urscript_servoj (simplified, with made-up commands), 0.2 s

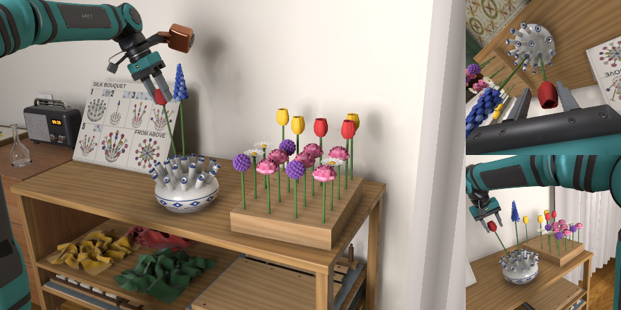R joints -87 -3 98 -22 80 31, 177 583 285, 38 7 -92, -80 52 -29, 50. Base. Camera 740 -611 570, -28 90 -34, 96 28 -6
servoj([-1.5152, -0.0503, 1.7140, -0.3904, 1.3903, 0.5346])
rq_move(139)
set_base([0.000, 0.000, 0.0000])

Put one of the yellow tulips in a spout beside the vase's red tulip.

servoj([-1.5188, -0.0451, 1.6834, -0.3891, 1.4150, 0.5282])
set_base([0.000, 0.000, -0.0005])
